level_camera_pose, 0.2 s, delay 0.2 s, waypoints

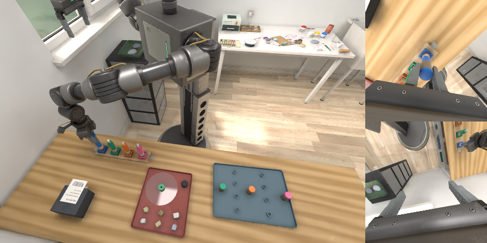R -467 295 784, -6 100 7, -23 5 -97, 110. L -477 708 468, 0 100 0, -32 0 95, 29. Base. Camera 1646, -1 78 63, 100 2 0
R383574446494600507477505403110 L381677367500600500468500595029 B500500500

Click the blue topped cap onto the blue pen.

L381680367500600500468500595000 B501500500
